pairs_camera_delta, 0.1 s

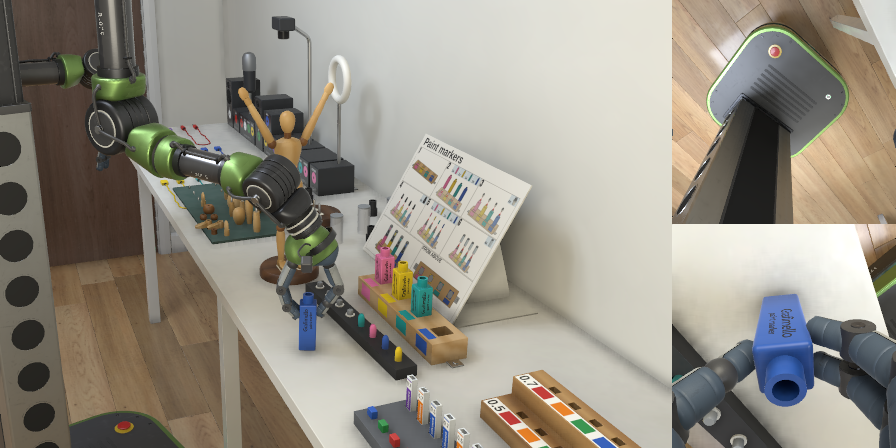R -48 147 1412, -6 94 34, -100 -5 -4, 25, tips 0 -21 144, 12 21 146, -12 21 146. L -485 -135 1914, -1 94 34, 95 11 -28, 126, tips 0 75 145, 12 -74 147, -12 -74 147. Base. Camera 697, 1 -94 -34

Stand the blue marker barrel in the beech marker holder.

R: position x=+17 y=-23 z=-10 rotation rx=+0.0 ry=-1.9 rz=-0.7 grip=-15 thumb thumb_x=+0 thumb_y=+11 thumb_z=-4 index index_x=+0 index_y=-10 index_z=-3 middle middle_x=+0 middle_y=-10 middle_z=-3 | L: position x=+0 y=+0 z=+0 rotation rx=-0.1 ry=+0.0 rz=+0.0 | base forward=+0 left=+0 turn_left=+0.0
